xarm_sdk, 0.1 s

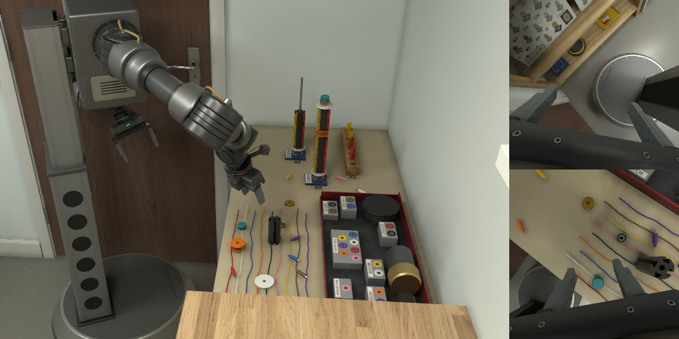R 385 -374 875, 35 17 -92, 43 -91 0, 57. L 134 105 808, 30 -34 -89, -95 -18 -25, 110. Base. Camera -83 -1647 1814, 29 79 -53, 94 -34 1
right.set_servo_cartesian([384.7, -374.3, 875.1, -179.9, -22.6, 25.1])
right.set_gripper_position(438)
left.set_servo_cartesian([133.8, 104.8, 807.8, -164.2, -22.4, -85.5])
left.set_gripper_position(850)
base.move(0.0, 0.0, 0.0)

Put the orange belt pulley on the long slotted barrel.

right.set_servo_cartesian([348.4, -418.0, 858.8, -180.2, -25.0, 25.8])
left.set_servo_cartesian([133.9, 105.2, 807.7, -164.2, -22.4, -85.4])
base.move(0.3, 0.0, 0.0)
